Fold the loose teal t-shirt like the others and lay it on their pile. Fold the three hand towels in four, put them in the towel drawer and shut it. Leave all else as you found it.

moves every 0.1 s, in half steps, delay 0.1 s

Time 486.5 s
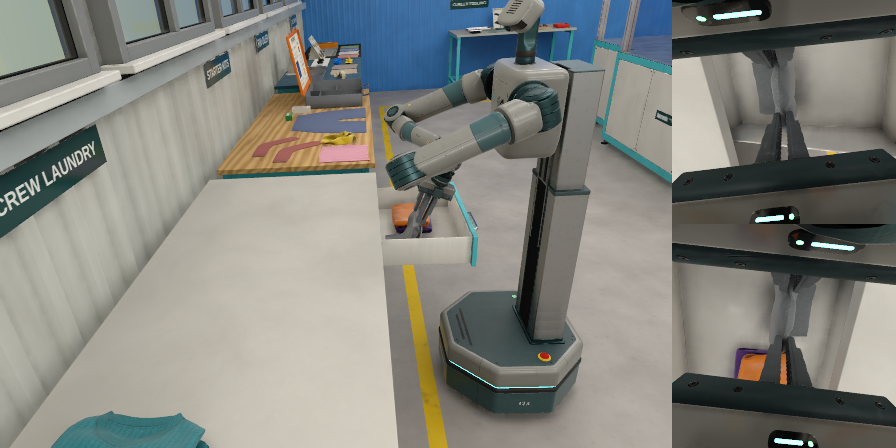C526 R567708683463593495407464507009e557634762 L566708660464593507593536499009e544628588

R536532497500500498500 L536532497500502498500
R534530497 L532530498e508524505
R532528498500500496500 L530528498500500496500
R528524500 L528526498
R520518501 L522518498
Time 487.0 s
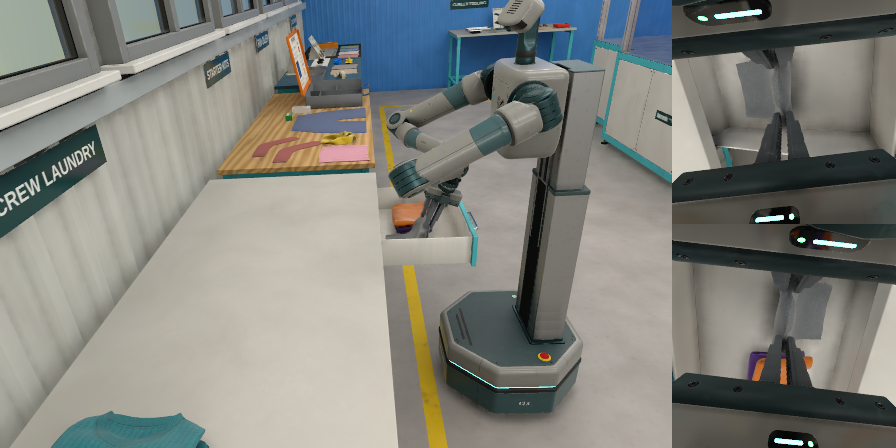C526 R574714683465594495406465507009e560641761 L573714659465594507594535499009e546634590

hold
L506502500
hold
hold
R506504500 L506504500
R512508499502500498500 L512508499502500498500
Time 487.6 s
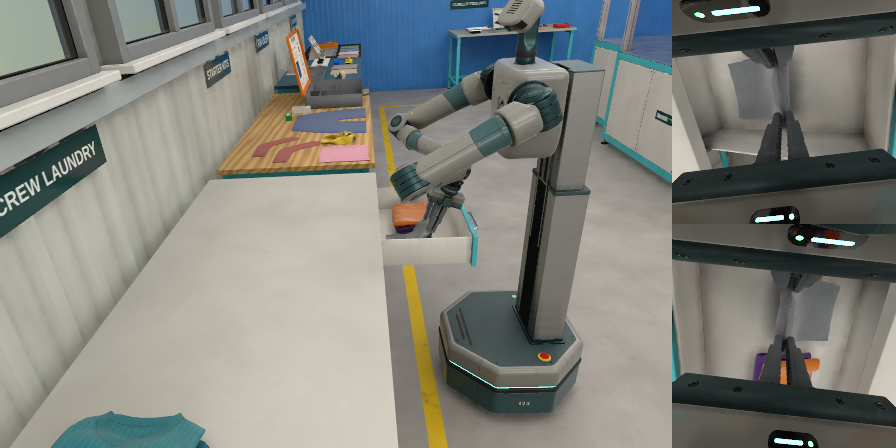C526 R576716683466594495406466506009e561642761 L575716659466594507594534499009e547635590

R518514499 L518514499
R522518498500498496500 L520516499502502496500
R524522498500498496500 L524522498500502496500
R528526498500498496500 L528524498500502496500
R532530498500500494500 L534530499500500494500
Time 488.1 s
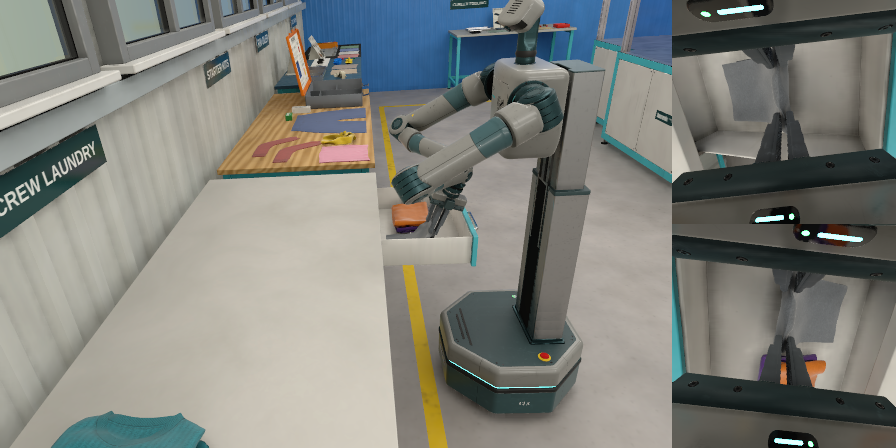C526 R579720683467594495406468506009e563645760 L578720659468594508595532498009e549639590

R536534497500500494500 L536532499500500494500
R538534499500500494500e512522497 L536534499501500492500
R538534499499498492500 L538534497501502492500
R536532499499498492500 L536532497501502492500e512520499
R534530499501498490500 L534530497499500492500
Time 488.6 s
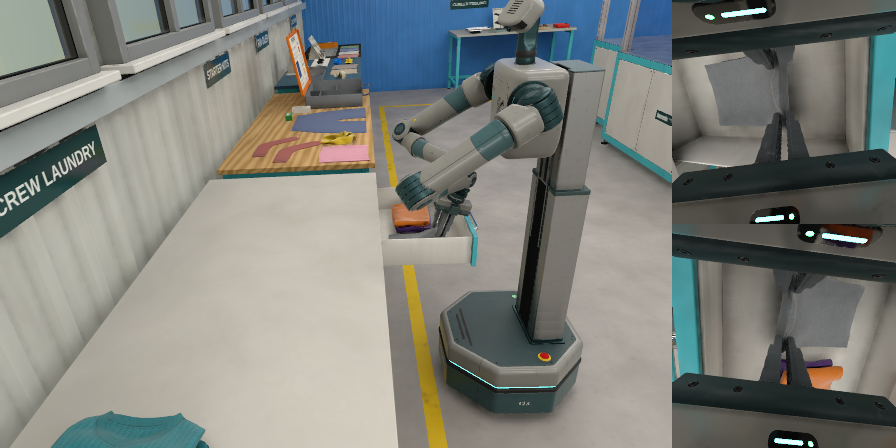C526 R586726683471596495404472505008e566650759 L585726659472596508596528498009e552645590

R530528498 L530526500499500492500
R528524498499500492500 L528524498499500492500
R522520498500500494500 L522520498
R518516499500500494500 L520516499500500494500
R514510499 L514510499
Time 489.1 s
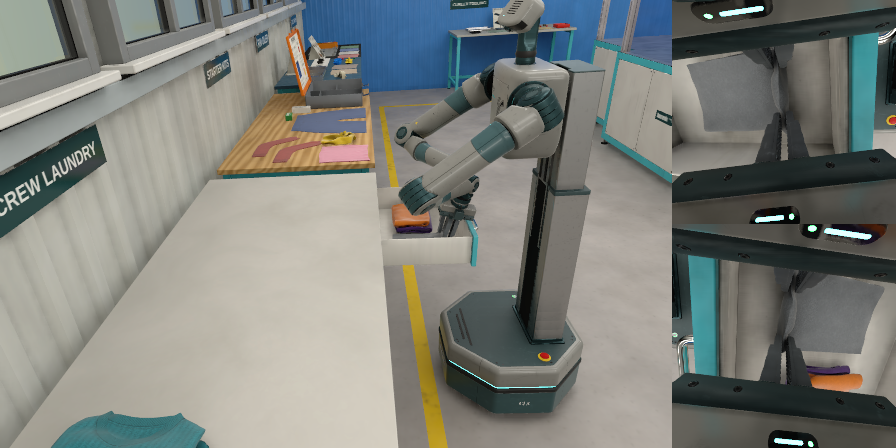C526 R591732683476597495403477505008e568653759 L590732659477597508597524498009e554648590

hold
hold
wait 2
R502498500500500500506 L502500500500500500505
hold
R502498500500500500510 L502500500500500500510
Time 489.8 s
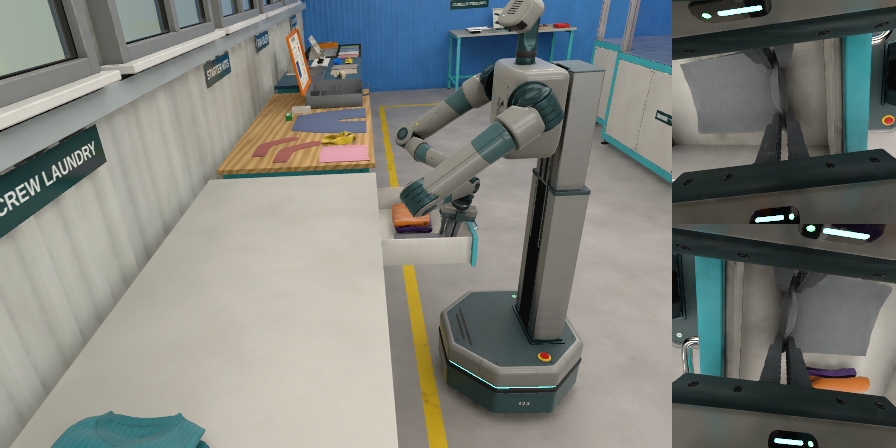C526 R592733682478597494403478505009e568654759 L591733659478597508598522498010e554649590

R502498500500500500506 L502498500500500500505
R502498500500500500505 L502498500500500500505
hold
hold
hold
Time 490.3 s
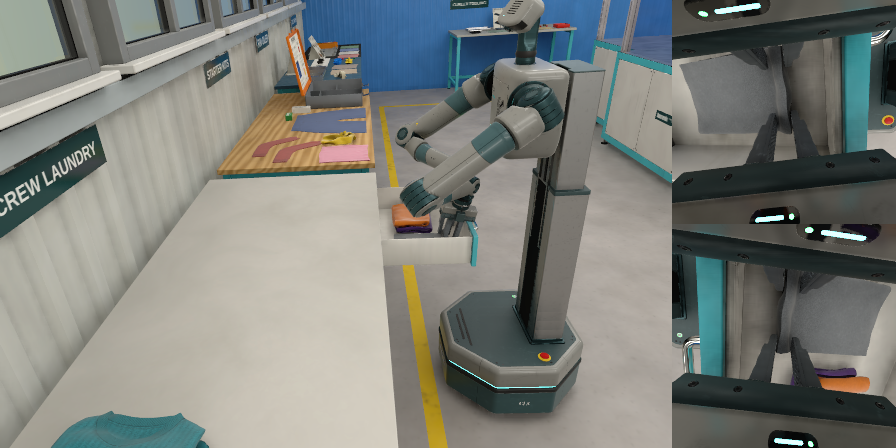C526 R592733682478597494403478505024e568654759 L591733659478597508598522498025e554649590

R502500500500500502506 L502500498500500502505
hold
hold
R502498500500500500500 L502498500
hold
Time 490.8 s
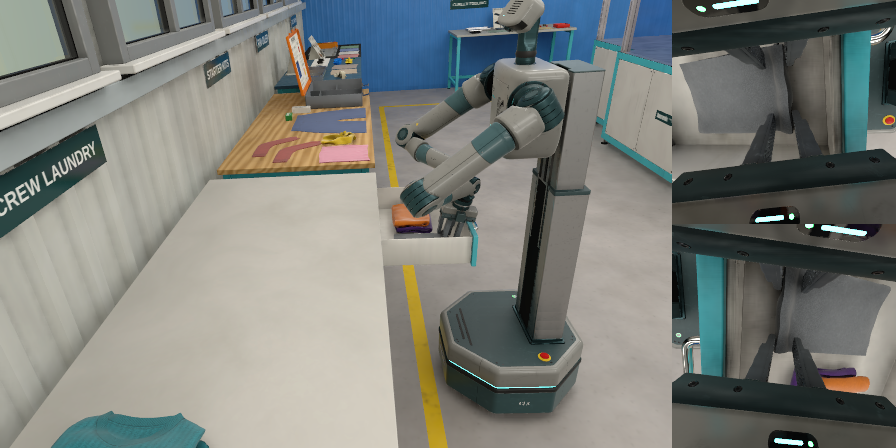C526 R592733683477597494403477505030e569654759 L592733659478597508597523498030e554649590

hold
R512498499499500492500 L510498499499500492500
R520498499499500486500 L520498501499502484500
R526494498499500480500 L526494500498502478500
R526492498498498476500 L526492500500502476500
R522488498498498474500 L522488498500502476500
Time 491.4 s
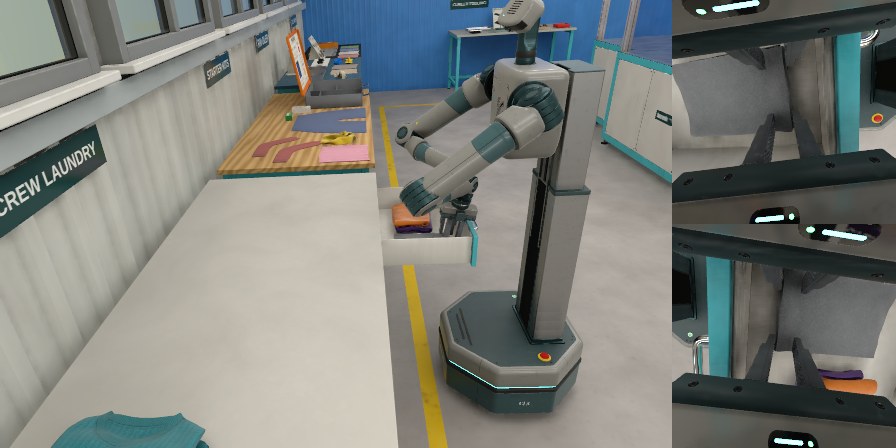C526 R596732682486599494401487505030e568652761 L595732659487599507599513497030e554647588

R516482497498498476500 L516482499500502476500e483466483
R508466497499500482500 L510466499499502482500e477458490
R506450500499500486500 L504448500499500486500
R500440500499500490500 L500438500499500490500
R496438500499500492500e472454502 L496438500499500492500
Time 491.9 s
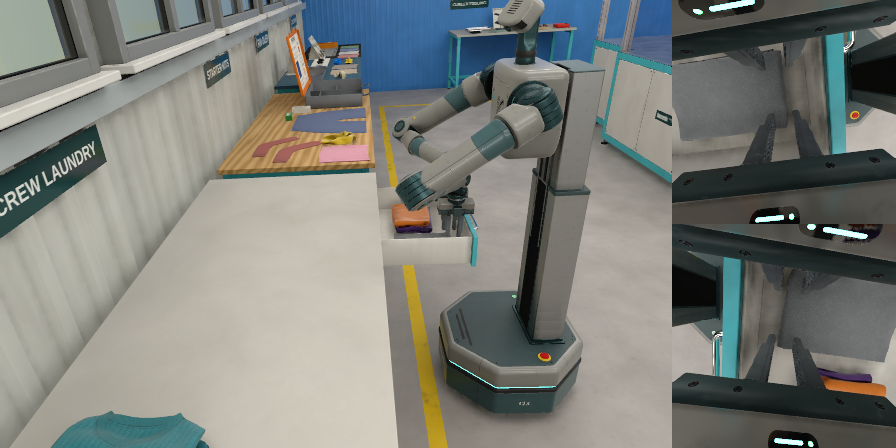C526 R597725682499600493400499504030e565646763 L596725659500600507600501496030e550640586

R488440501502500494500 L488440501500500494500
R480442499502500494500 L482442499500500494500
R472446500 L472446500500500494500
R468448500500498494500 L466450501
R464454501 L462454501500500496500
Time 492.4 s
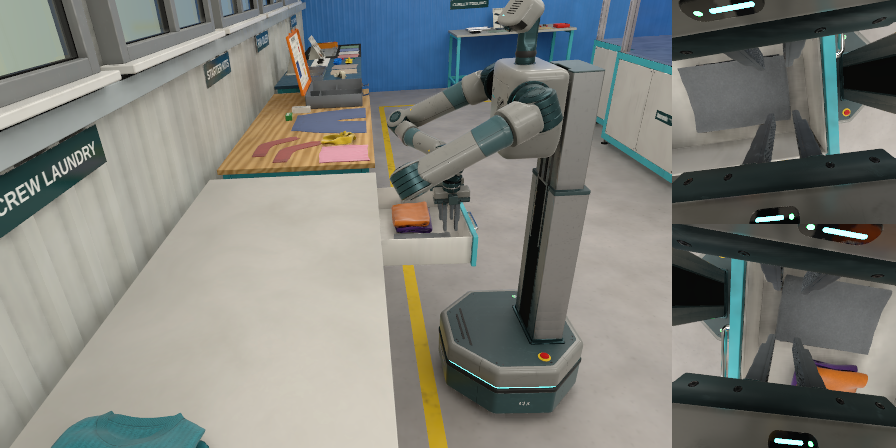C526 R593714682503600493400503504030e559636764 L592714659504600507600496496030e546630584

R460458501500500496500 L460458501500500496500
R460464501500500496500 L460464503500500496500
R460470501500500496500 L460470501500502496500
R462474501 L464474501e489456485
R466478501500500498500 L466478501500500498500
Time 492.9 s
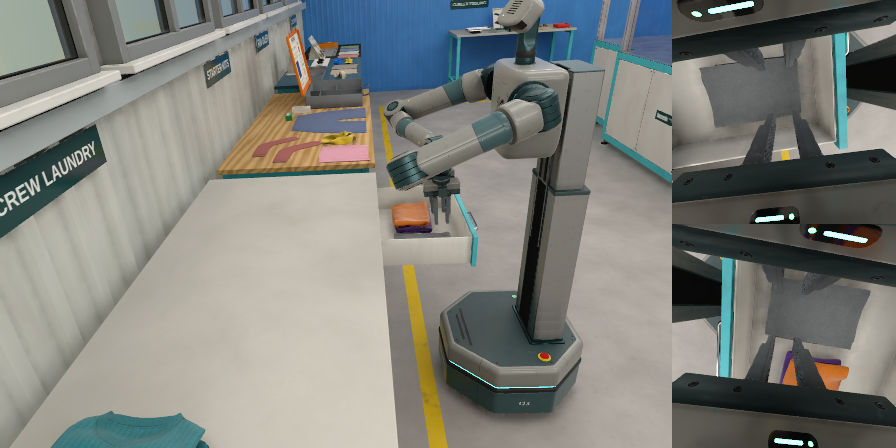C526 R585707683506600493400506503030e557627767 L584707659507600507600494495030e543621581

R476484500 L478484502
L488490501
R498496500
hold
hold
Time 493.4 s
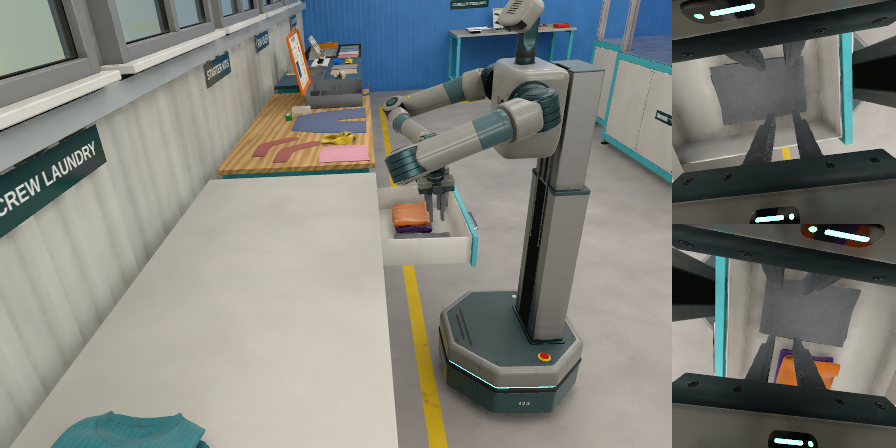C526 R582705683507599492400507504030e556625768 L581705659507600506600493496030e542618580

B499499500
B493494499
B481487499
L506498502500500500500 B468479499
B458472498
L508496503 B453469498
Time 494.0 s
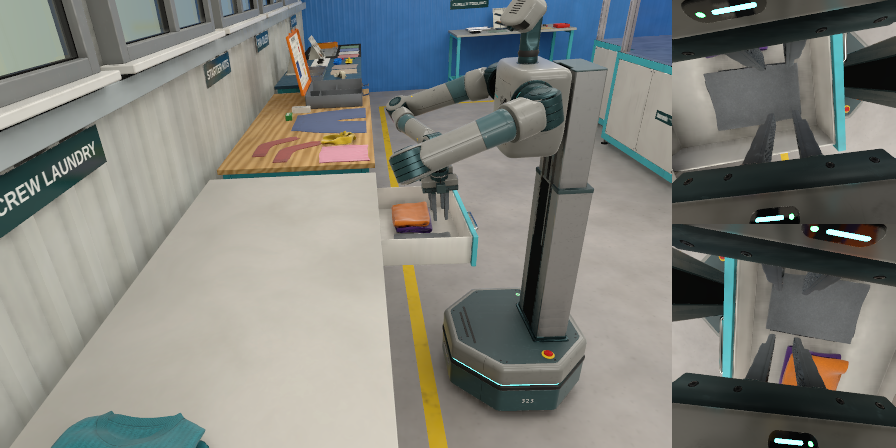C526 R591705689507600493400507504030e568625776 L590705665508599507600493495030e554618589

B455470498
B462474498
B473481498
B486491499
hold
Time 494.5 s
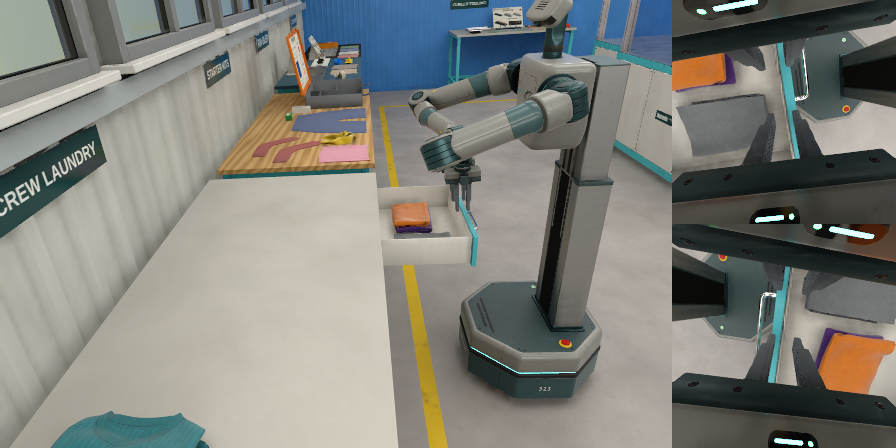C526 R612705703506599492400507505030e587625788 L611705679507600506600493495030e571618600

hold
hold
hold
R506496504500500500500
hold
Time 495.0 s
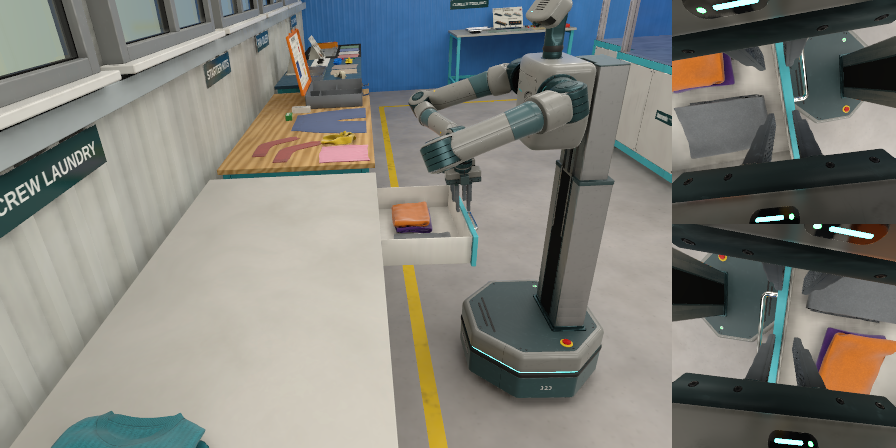C526 R612705702507600493400507505030e587625788 L610705678508599507600493495030e571618600

hold
hold
hold
hold
R514496499502500500500 L493492486500500502500
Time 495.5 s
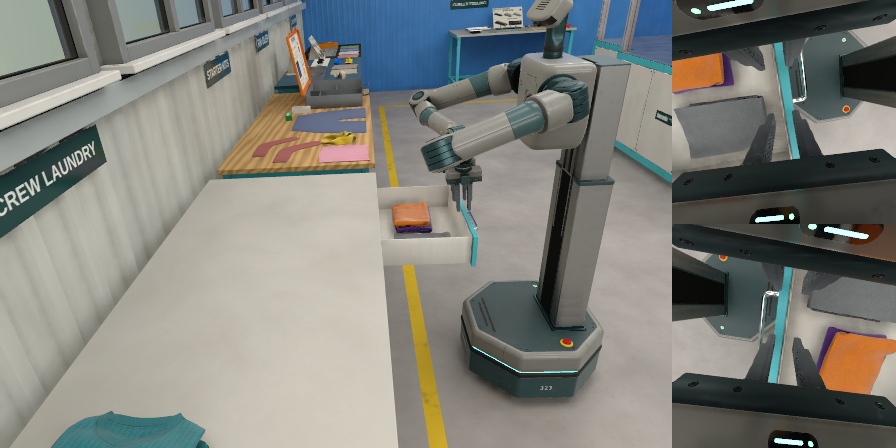C526 R612705702507599493400507505030e587624788 L611705679508599507600493495030e571618600

R524494496504500500500 L482486473500500504500
R534494494506498500500 L473480460500498506500
R537494491506498502500 L471478454500498506500
R540494493506498502500 L470476452500498506500
R540496495506500502500 L468474452500498506500
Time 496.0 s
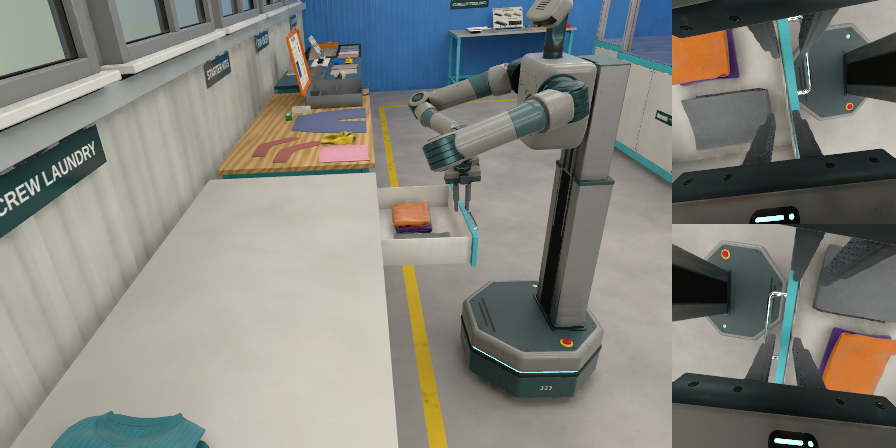C526 R616704701507600496400507504030e585626783 L606702673505600507600496495030e572613591

R538496495506500502500 L464470449501498508500
R534498496506500502500 L462468447501500508505
R532500498506498504500 L462464441
R532502498504498506500 L461462439500500502505
R532504500503500508500 L461456437
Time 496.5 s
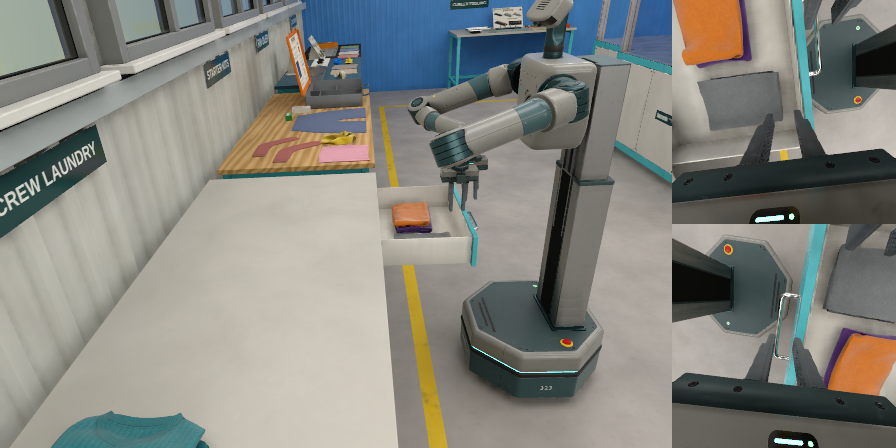C526 R623704701505600500400505504030e584630776 L599696662500600508600500496039e576605577

R530506500501500510500 L459454435502500500504
R530510500501500510500 L457450435e542440415
R526512500501500510500 L457448433502500500504e548442414
R524514500501500510500 L457448433502500500500e550444420
R518516499499500510500 L457448435502498500503
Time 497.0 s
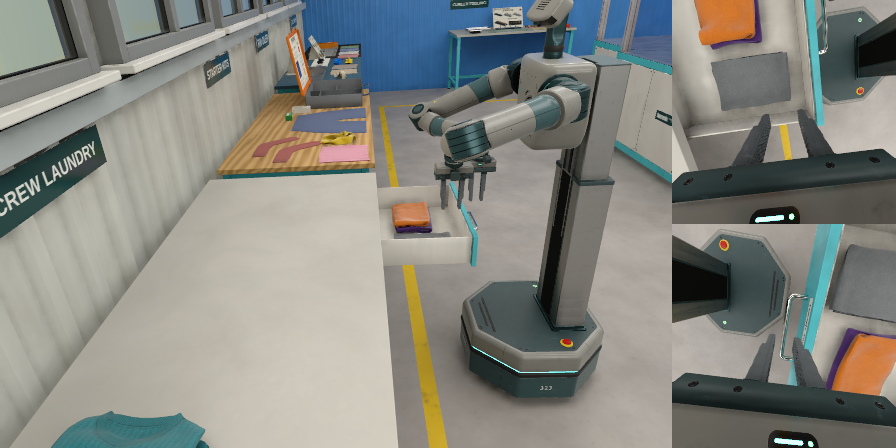C526 R629706700499600501400499504030e585636771 L590687649501600509600500496047e585594560

R512518499499500512500 L459450437502500500500
R508518499499500512500 L458450441502500500500
R504520502501500516500 L458452445502500502500
R502524502501500516500 L460456449502500500500
R502526502501500518500 L462458453502500500500
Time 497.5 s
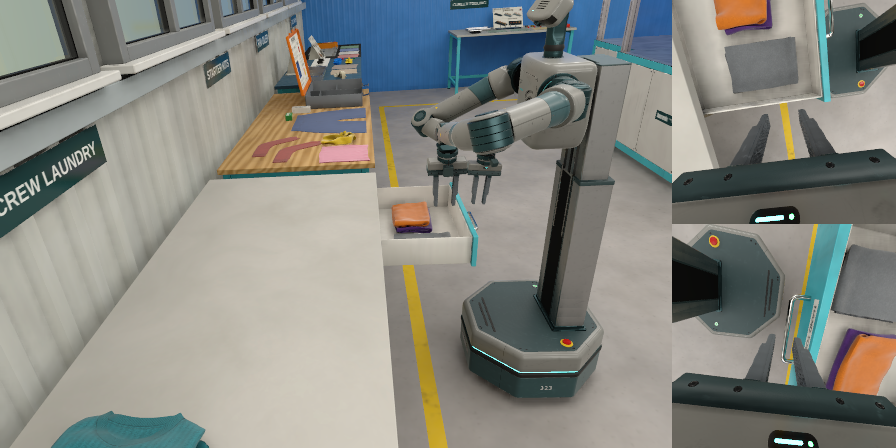C526 R631710700490600500401490504030e587642767 L581677636500599511600500496050e595586548

R500528502501500518500 L463460457502500500500
R500530502499500516500e510526479 L463462461
R500530500499500516500e509526483 L465464462502500502500e530480476
R498530502499500514500 L467466464
R500526502501500512500 L472468468502500500500
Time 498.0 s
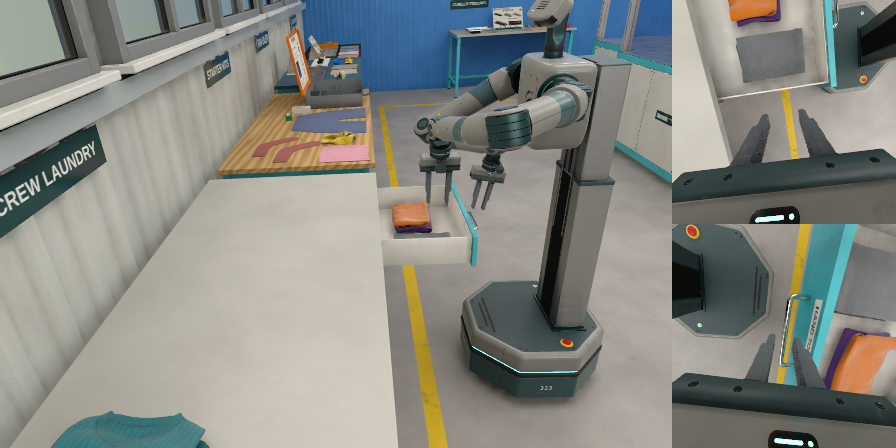C526 R630716700479598501402479504030e590648763 L573670627501599513600500496050e602582541

R500518502501500510500 L480478479502500500500
R500510502 L489486491
hold
hold
hold
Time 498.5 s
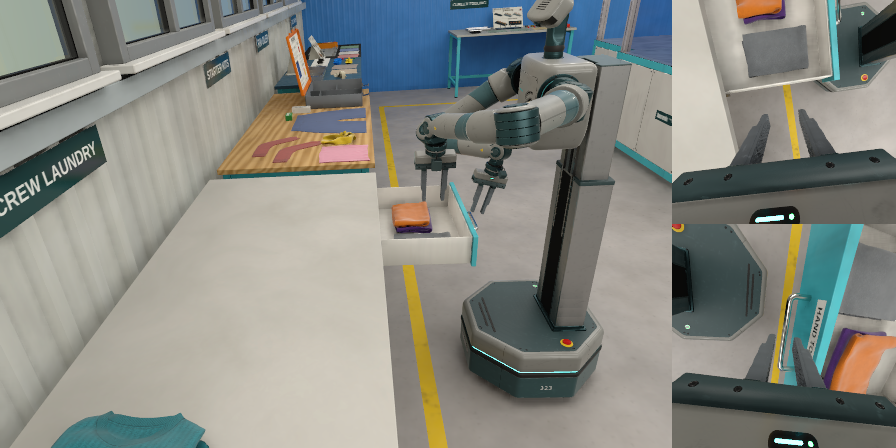C526 R630719700474596501404474504030e591651761 L570667624501599514600500496050e605581539

R498512502
R494526502
R490542503
R488552503
R488552503
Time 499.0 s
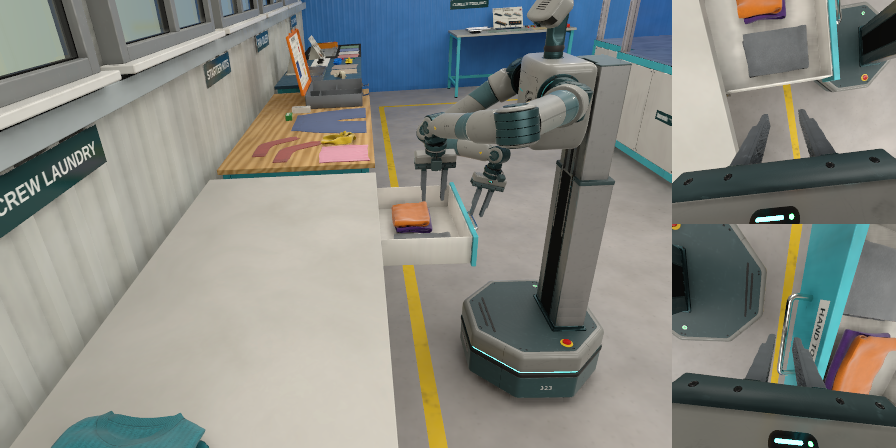C526 R629725700474597501404474504030e592652763 L570667624501599514600500496050e605581539

R488546503
R492530503
hold
hold
hold
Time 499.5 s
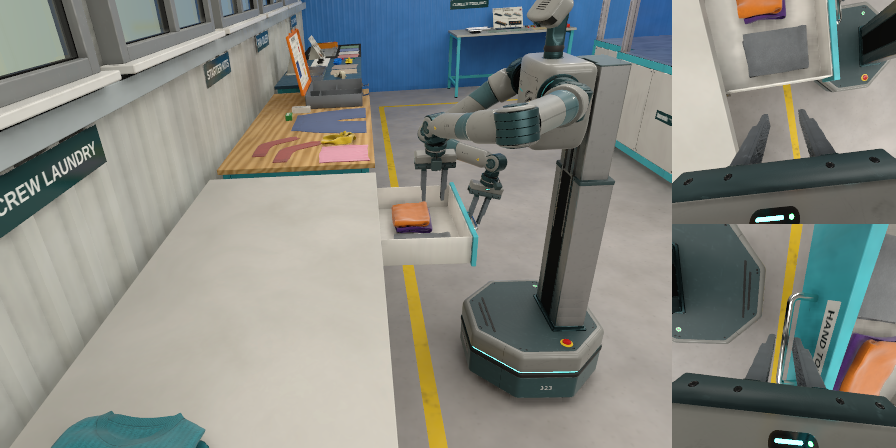C526 R627731701474596501404474504030e593653765 L570667624501599514600500496050e605581539

hold
R502498500500500500470
hold
hold
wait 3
R498500500
